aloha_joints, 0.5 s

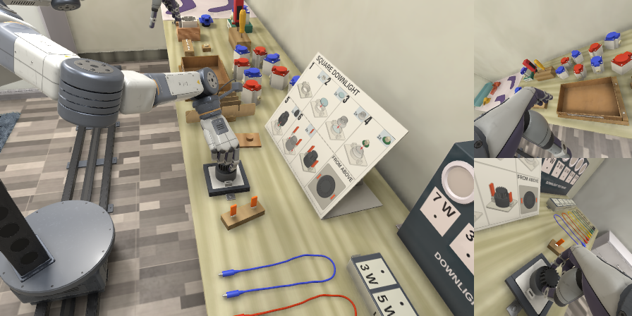R joints 52 87 -74 101 52 -89 125, 388 -612 869, 1 0 -100, -23 -97 0, 22, tips 15 21 124, 16 71 125, 7 44 63, -10 42 56, -22 42 51. L joints 75 2 -60 81 34 -99 60, 621 -66 1056, 0 0 -100, -100 0 0, 96, tips 15 12 123, 21 -106 124, 4 -106 125, -13 -107 122, -28 -104 102. Torso joints 698. Base. Camera -83 -1058 1468, 56 49 -67, 68 -73 4
[1.314, 0.030, -1.055, 1.412, 0.591, -1.730, 1.044, 1.00, 0.015, 0.012, 0.123, 0.021, -0.106, 0.124, 0.004, -0.106, 0.125, -0.013, -0.107, 0.122, -0.028, -0.104, 0.102, 0.913, 1.517, -1.293, 1.759, 0.900, -1.546, 2.177, 0.23, 0.015, 0.021, 0.124, 0.016, 0.071, 0.125, 0.007, 0.044, 0.063, -0.010, 0.042, 0.056, -0.022, 0.042, 0.051, 0.698, 0.000, 0.000, 0.000]

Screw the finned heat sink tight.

[1.313, 0.031, -1.055, 1.415, 0.591, -1.731, 1.046, 1.00, 0.015, 0.012, 0.123, 0.021, -0.106, 0.124, 0.004, -0.106, 0.125, -0.013, -0.107, 0.122, -0.028, -0.104, 0.102, 0.981, 1.438, -1.314, 1.647, 1.005, -1.702, 2.357, 0.28, 0.015, 0.016, 0.124, 0.015, 0.075, 0.125, 0.007, 0.045, 0.063, -0.010, 0.042, 0.056, -0.021, 0.041, 0.051, 0.699, 0.000, 0.000, 0.000]
